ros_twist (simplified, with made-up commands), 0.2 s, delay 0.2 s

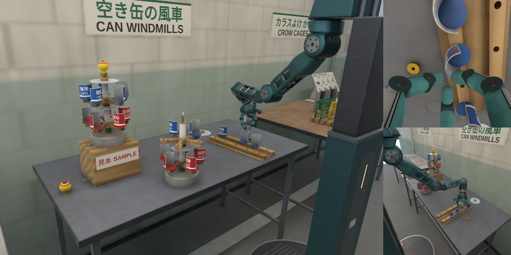R 545 -121 111, 0 0 -100, 52 85 0, 14, tips 0 -16 152, 13 8 152, -13 8 153. Base. Camera -562 1093 643, 77 -56 -32, -58 -81 2

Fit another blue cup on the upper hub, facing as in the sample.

twist: {linear: {x: 0.001, y: -0.002, z: -0.086}, angular: {x: 0.00, y: 0.00, z: 0.00}}
gripper: {position: 0.015}
thumb: {thumb_x: 0.000, thumb_y: 0.000, thumb_z: 0.000}
index: {index_x: 0.000, index_y: 0.000, index_z: 0.000}
middle: {middle_x: 0.000, middle_y: 0.000, middle_z: 0.000}
cmd_vel: {linear: {x: 0.000, y: 0.000}, angular: {z: 0.00}}
